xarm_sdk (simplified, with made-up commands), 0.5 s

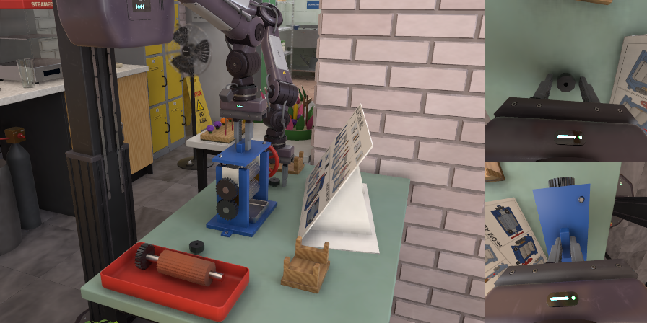R 409 7 207, 0 0 -100, -100 -9 0, 15. L 400 237 15, 1 0 -100, 99 11 1, 53. Base. Camera 908 -932 552, -44 83 -35, 88 47 0
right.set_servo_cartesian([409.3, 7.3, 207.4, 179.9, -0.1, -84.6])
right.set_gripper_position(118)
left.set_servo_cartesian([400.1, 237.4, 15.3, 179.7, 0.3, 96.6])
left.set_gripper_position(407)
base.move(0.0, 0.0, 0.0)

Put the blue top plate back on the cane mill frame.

right.set_servo_cartesian([409.5, 7.0, 193.6, 180.0, 0.0, -84.6])
right.set_gripper_position(79)
left.set_servo_cartesian([400.0, 237.5, 15.4, 179.7, 0.3, 96.6])
base.move(-0.1, -0.1, 0.0)
